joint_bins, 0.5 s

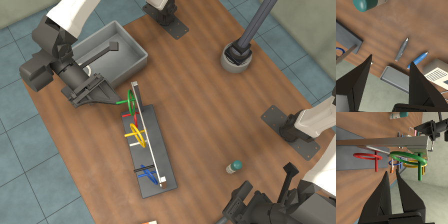R joints 9 31 76 62 27 8, 425 -86 167, -5 89 -44, -11 44 89, 16. L joints -15 3 101 63 71 -11, 359 329 128, 29 -26 -92, 1 96 -27, 75. Camera 518 208 845, -24 -25 -94, -74 67 1

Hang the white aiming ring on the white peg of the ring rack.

116 126 114 159 150 104 85 128 128 128 128 128 128 255
